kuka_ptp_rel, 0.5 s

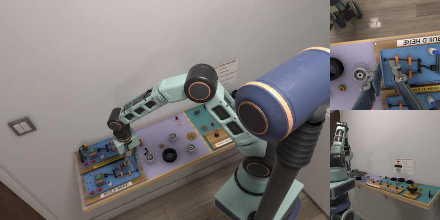R joints -23 31 13 95 -8 55 51, 463 279 108, 0 0 -100, 20 98 0, 20. Torso joints 354. Base. Camera -143 514 1005, 57 -43 -70, -68 -72 -11

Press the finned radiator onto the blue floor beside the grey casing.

PTP_REL {A1 11.10, A2 -13.94, A3 -3.78, A4 19.11, A5 4.78, A6 -5.69, A7 -5.40}
